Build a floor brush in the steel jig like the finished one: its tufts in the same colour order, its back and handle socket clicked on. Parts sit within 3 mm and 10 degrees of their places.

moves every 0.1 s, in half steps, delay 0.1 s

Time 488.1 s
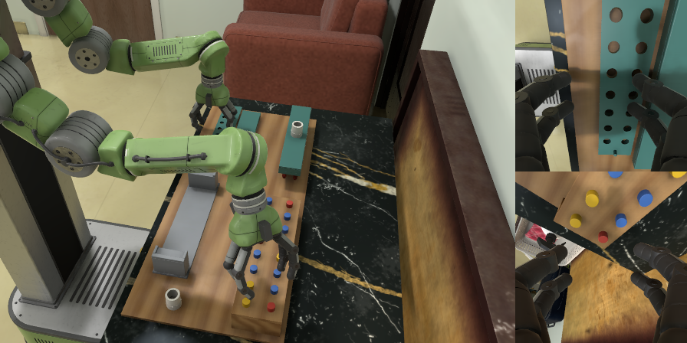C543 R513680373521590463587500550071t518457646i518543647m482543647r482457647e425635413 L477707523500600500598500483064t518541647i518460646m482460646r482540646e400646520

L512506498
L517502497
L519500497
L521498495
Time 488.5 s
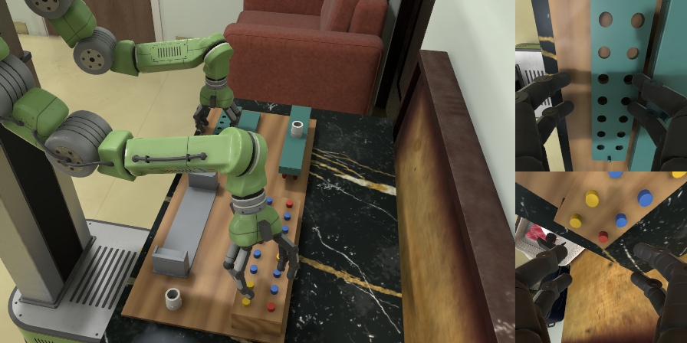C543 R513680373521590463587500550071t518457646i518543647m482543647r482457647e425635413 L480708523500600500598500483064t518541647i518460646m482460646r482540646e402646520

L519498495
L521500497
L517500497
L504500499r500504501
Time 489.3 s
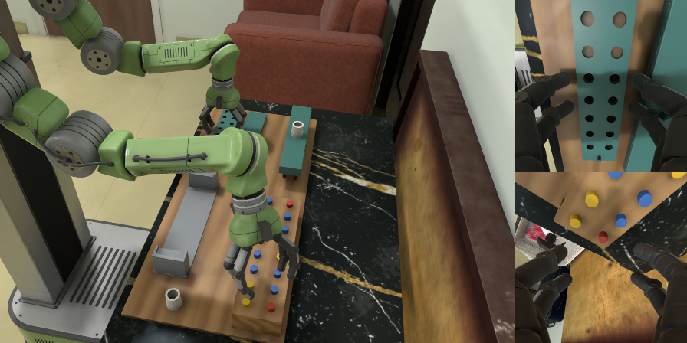C543 R513680373521590463587500550071t518457646i518543647m482543647r482457647e425635413 L484708522500600500598500483064t518540647i518460646m482460646r482542647e407646520

hold
L496498501
L485492504
L479488505
L486498502
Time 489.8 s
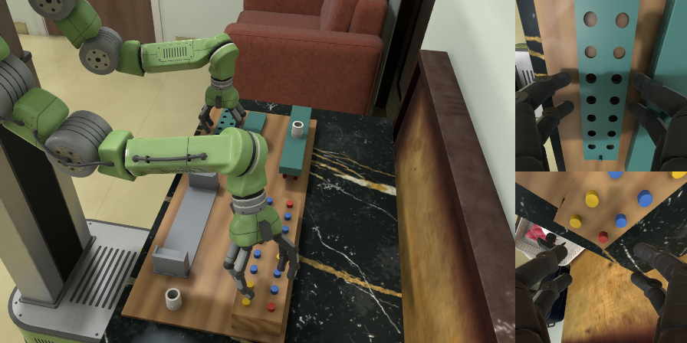C543 R513680373521590463587500550071t518457646i518543647m482543647r482457647e425635413 L483708523500600500598500483064t518540647i518460646m482460646r482541647e405646520

L500508500
L511508498
L519502497
L519500497
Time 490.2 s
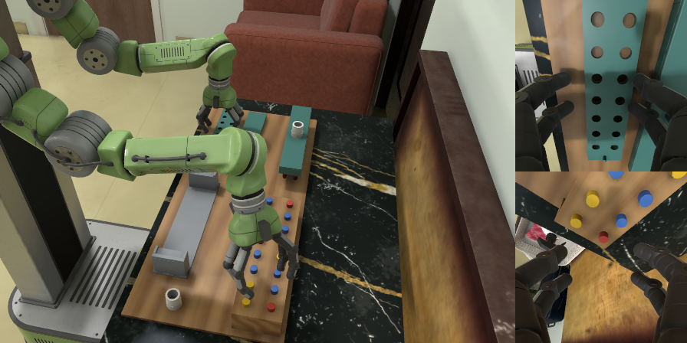C543 R513680373522590463587500550071t518457646i518543647m482543647r482457647e425635413 L482708523500600500598500483064t518540647i518460646m482460646r482541647e405646520

L517498497
L502498500
L488498502
L488500502
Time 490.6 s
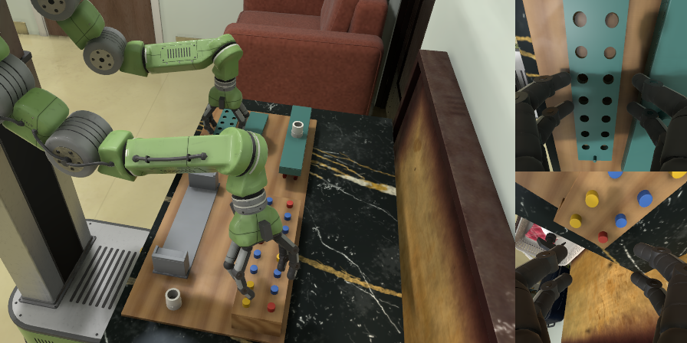C543 R513680373521590463587500550071t518457646i518543647m482543647r482457647e425635413 L485708522500600500598500483064t518540647i518460646m482460646r482540647e408646520

L494500501
hold
hold
L498508500
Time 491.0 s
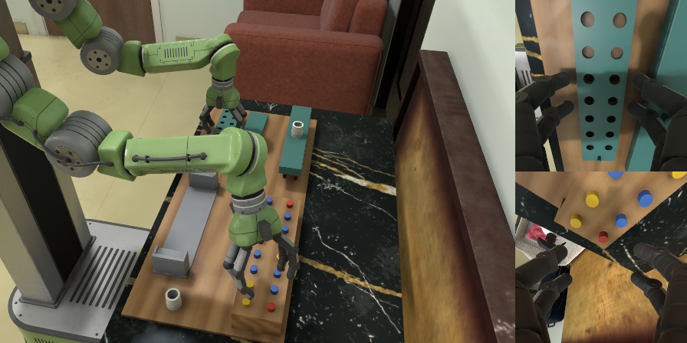C543 R513680373521590463587500550071t518457646i518543647m482543647r482457647e425635413 L484708522500600500598500483064t518540647i518460646m482460646r482540647e407646520

L498516498500500498500
L498512500
hold
Lr500501500
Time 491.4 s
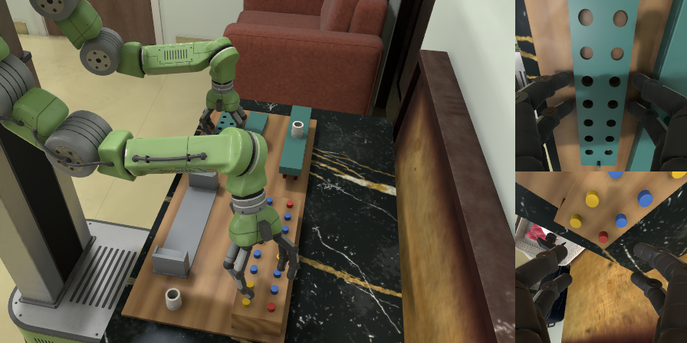C543 R513680373521590463587500550071t518457646i518543647m482543647r482457647e425635413 L484710522501600500598499483064t518540647i518460646m482460646r482540647e406647520

hold
Lt500497500i500503501m500503501r500497500
Lt500495500i500505501m500505501r500495500
Lt500495500i500505500
L500502500t500495500i500505500m500505500r500495500
Lt500495500i500505500m500505500r500495500
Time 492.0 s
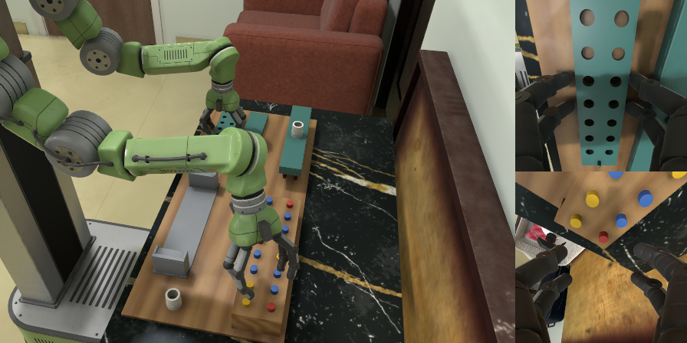C543 R513680373522590463587500550071t518457646i518543647m482543647r482457647e425635413 L484710522500600500599500483059t518537647i518462647m482461647r482537647e406647520

Lt500499500i500501500
Lt500501500r500500499
Li500501500r500501500
Li500501500
hold
Lt500497499i500505499m500504499r500495499
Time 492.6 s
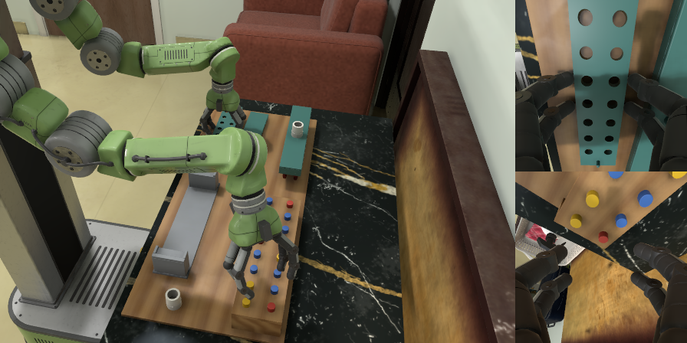C543 R513680373521590463587500550071t518457646i518543647m482543647r482457647e425635413 L484710522500600500598500483055t518535646i518464647m482462647r482535647e407647520

Lt500496499i500506499m500506499r500494499
L500500500
L500494500t500497500
L498486500m500504500
L498478502
L498478502
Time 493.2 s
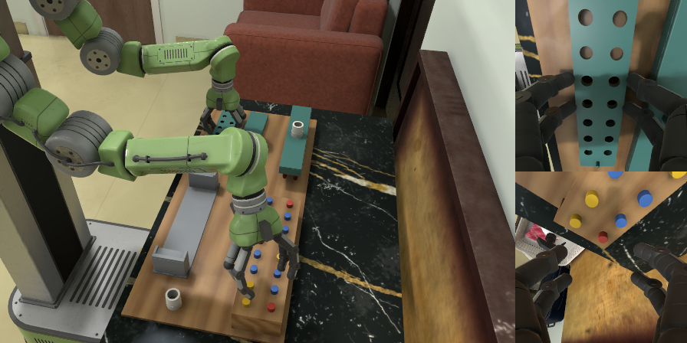C543 R513680373521590463587500550071t518457646i518543647m482543647r482457647e425635413 L484709522501600500598499483054t518534646i518464646m482463646r482534646e406646520

L500486500
hold
hold
hold
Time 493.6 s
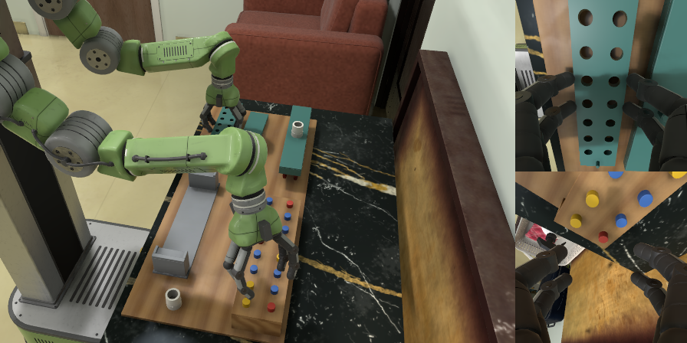C543 R513680373521590463587500550071t518457646i518543647m482543647r482457647e425635413 L484707522501600500598499483054t518534647i518464646m482463647r482534646e406646520

L498478500
L498456500
L496444499
L497440495
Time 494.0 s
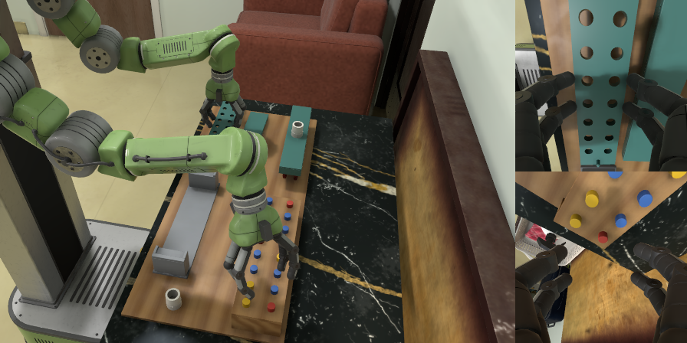C543 R513680373521590463587500550071t518457646i518543647m482543647r482457647e425635413 L484700522501600500598499483051t518533646i518466646m482465646r482532646e406645520

L492450472t500496500i500505500m500504500r500495500
L489462445t500499500i500500501m500502500r500501500
L491480456
hold
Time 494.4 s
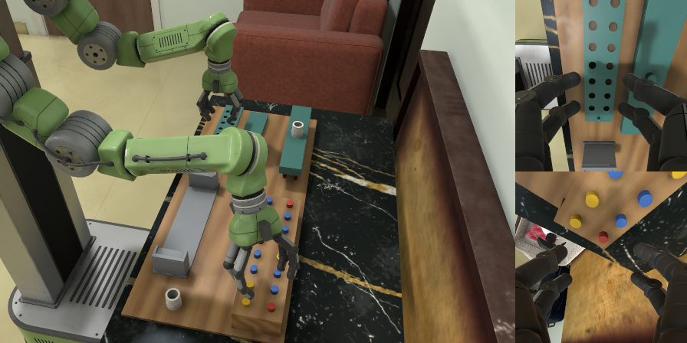C543 R513680373521590463587500550071t518457646i518543647m482543647r482457647e425635413 L483690515501600500598499483044t518530646i518470646m482468646r482529646e406642520

Lt500501500r500502501
L498500502500500500500t500502500i500499500m500499500r500502501
L499510508t500507500i500493499m500494500r500507500
L503526519500502500500t500509500i500491500m500491500r500509500
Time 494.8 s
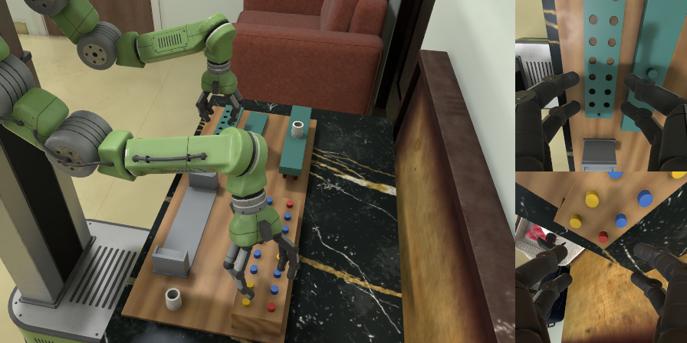C543 R513680373521590463587500550071t518457646i518543647m482543647r482457647e425635413 L483691514501600501598499483047t518532646i518468647m482468646r482532647e406642519

L505542529
L506552536500502502500
L505550531
L501542520500502500500
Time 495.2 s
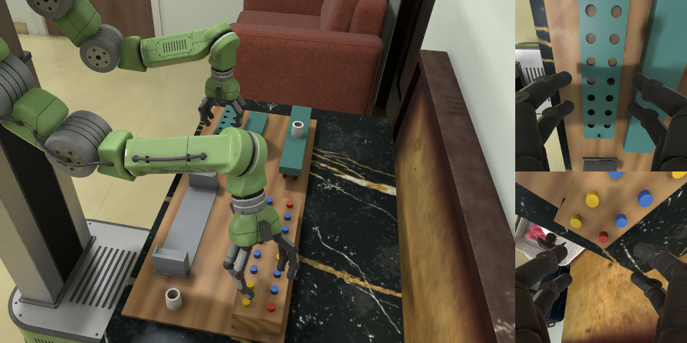C543 R513680373521590463587500550071t518457646i518543647m482543647r482457647e425635413 L484701520499600500598501481064t518540646i518460647m482460646r482540647e407644520

L500526510
L500510502500500498500
L498500500
hold
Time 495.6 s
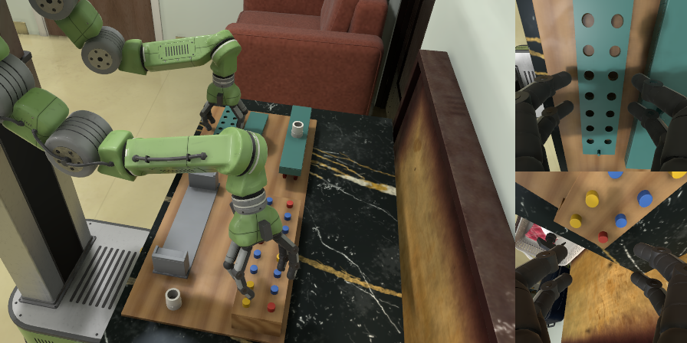C543 R513680373521590463587500550071t518457646i518543647m482543647r482457647e425635413 L484705522500600500598500481064t518540646i518460647m482460646r482541647e407646520

hold
L498508500
L498520500
L498524500
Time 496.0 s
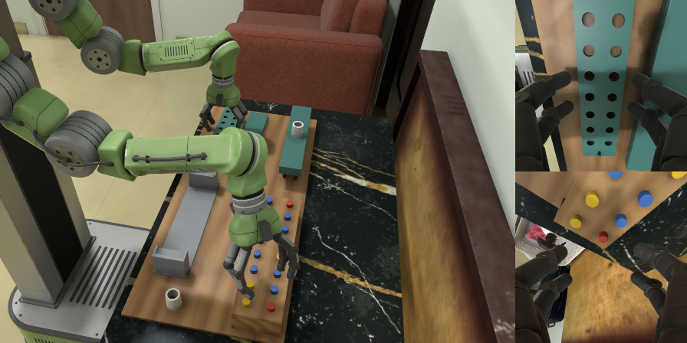C543 R513680373521590463587500550071t518457646i518543647m482543647r482457647e425635413 L484707522500600500598500481064t518540646i518460647m482460646r482541647e407646520

L498520500
L498510500
hold
hold
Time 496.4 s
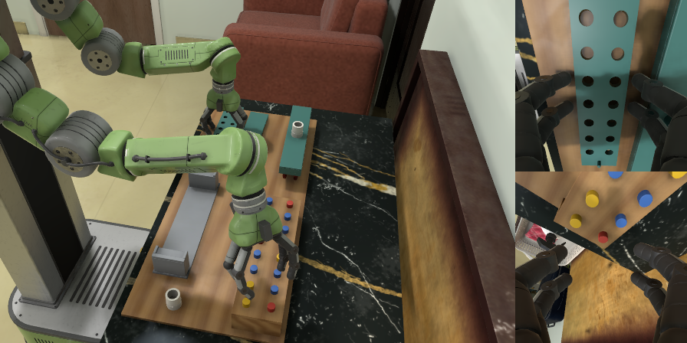C543 R513680373521590463587500550071t518457646i518543647m482543647r482457647e425635413 L484710522500600500598500481064t518540646i518460647m482460646r482540647e407647520

Lt500496500i500504500m500504500r500496500
Lt500495500i500505500m500505500r500495500
Lm500505500
Lt500495500i500505500m500505500r500495500
Lt500501500i500505500m500505500r500495500
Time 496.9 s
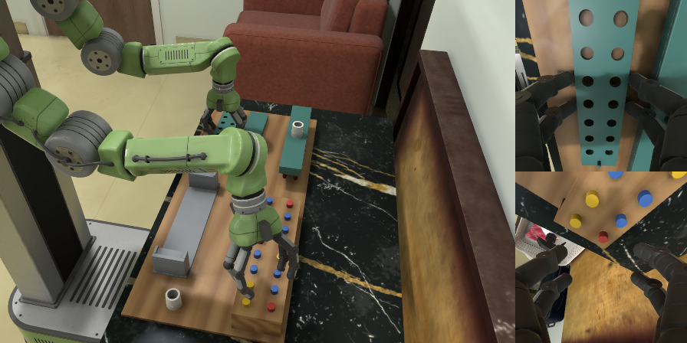C543 R513680373521590463587500550071t518457646i518543647m482543647r482457647e425635413 L484710522500600500598500481056t518536646i518463647m482464646r482536647e407647520

Lt500499500i500502500m500502500r500498500
Lt500497499i500505499m500505499r500495499
Lt500496500i500505499
hold
L498490500
L498482500
L498478500
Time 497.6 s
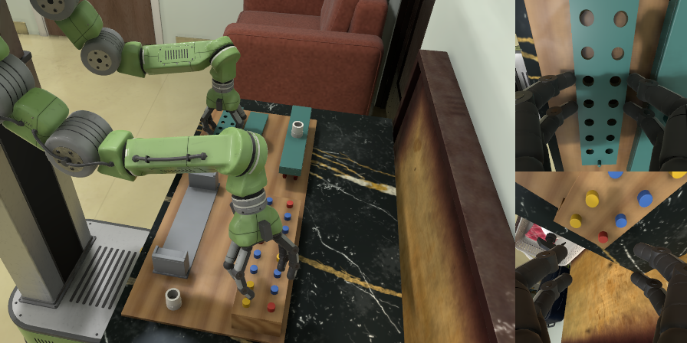C543 R513680373521590463587500550071t518457646i518543647m482543647r482457647e425635413 L484709522500600500598500481052t518534647i518466646m482466646r482534646e407646520

L500482502t500496500i500505500m500505500r500495500
L498490502i500504500m500504500
Lt500499500i500499501m500499501r500501501
Lt500501500m500498501
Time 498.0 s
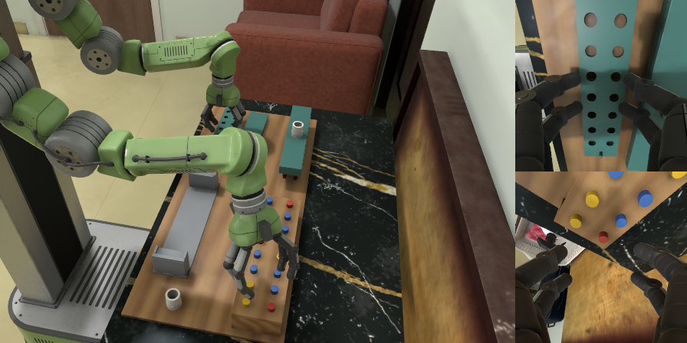C543 R513680373521590463587500550071t518457646i518543647m482543647r482457647e425635413 L484706522500600500598500481043t518530647i518471646m482471646r482528646e407646520

hold
Li500499500
Lt500505500i500495500m500495500r500505500
L498500500t500509500i500491500m500490500r500509500
L500502500m500491500
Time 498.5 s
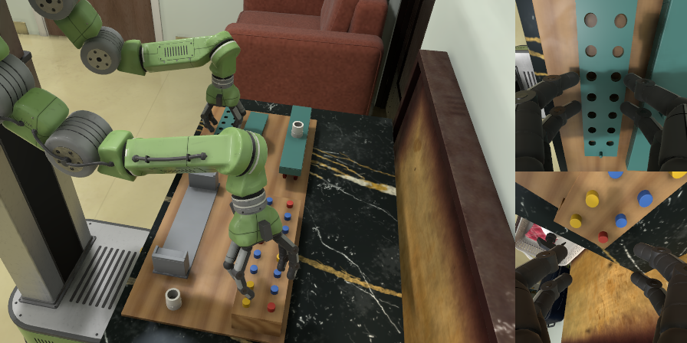C543 R513680373521590463587500550071t518457646i518543647m482543647r482457647e425635413 L484706522500600500598500481048t518532647i518468647m482469647r482532647e407646520

L500504500r500506500
L500506500t500502500
L498508500
L498508500
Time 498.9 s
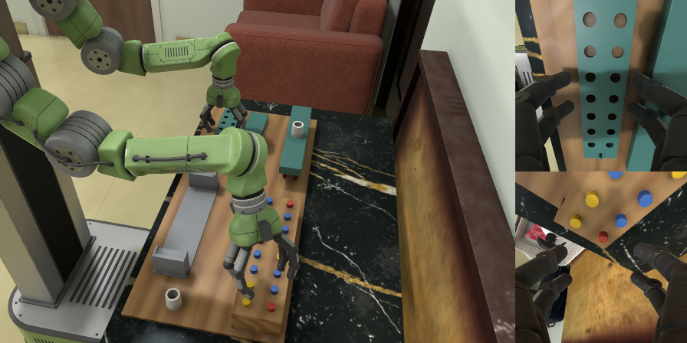C543 R513680373521590463587500550071t518457646i518543647m482543647r482457647e425635413 L484707522500600500598500481064t518540647i518460647m482460647r482540647e407646520

L498510500
L498512500
L498510500
L498506500
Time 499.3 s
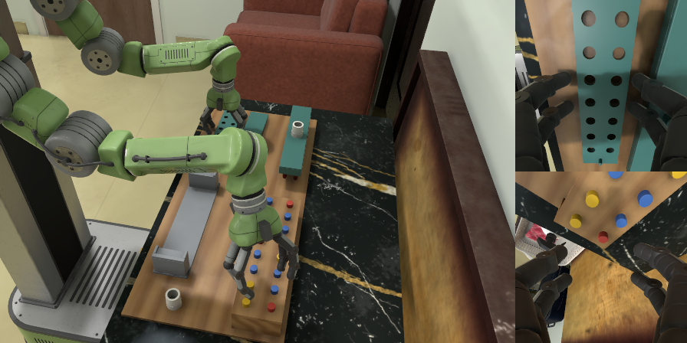C543 R513680373521590463587500550071t518457646i518543647m482543647r482457647e425635413 L484710522500600500598500481064t518540647i518460647m482460647r482540647e407647520

hold
hold
Lt500495500i500505500m500505500r500495500
hold
Lt500495500m500505500
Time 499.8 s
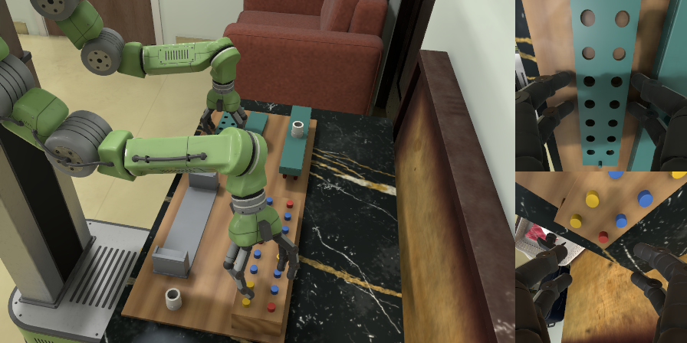C543 R513680373521590463587500550071t518457646i518543647m482543647r482457647e425635413 L484710522500600500598500481062t518538647i518460647m482461647r482539647e407647520

L498502502t500501500i500505500m500505500r500495500
Lt500501500m500505500r500495500
Li500505500m500501500r500495500
Lr500499500
Li500505500
hold
hold
Li500505500
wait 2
Lt500499500i500502500m500502500r500498500
Lt500496500i500506499m500506499r500494499
hold
L499502506m500506499
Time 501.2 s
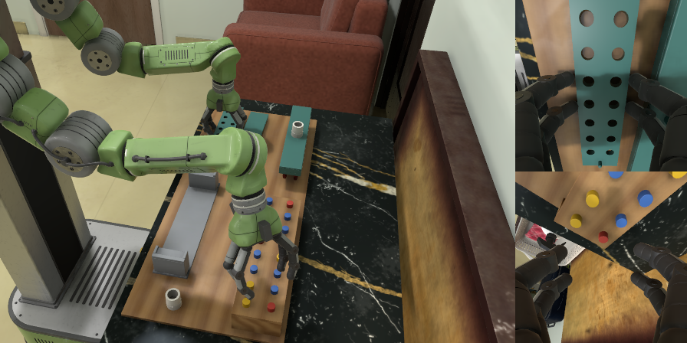C543 R513680373521590463587500550071t518457646i518543647m482543647r482457647e425635413 L484710522500600500598500481056t518536647i518464647m482465647r482536647e407647520

L499502516t500497499r500494499
L503502529
L505502541
L506500550
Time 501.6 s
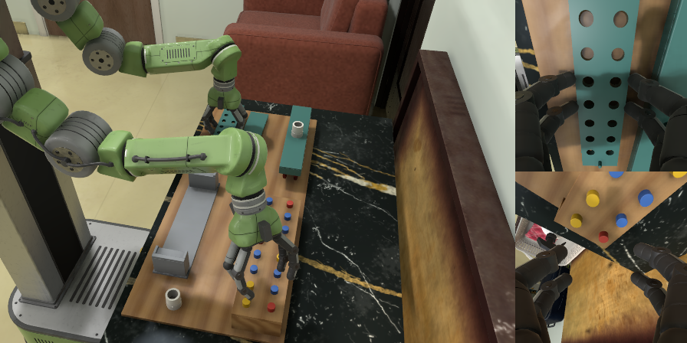C543 R513680373521590463587500550071t518457646i518543647m482543647r482457647e425635413 L485710526500600500598500481055t518536646i518465646m482466646r482536646e408647520

L505500554
L507500554
L507500552
L506500550
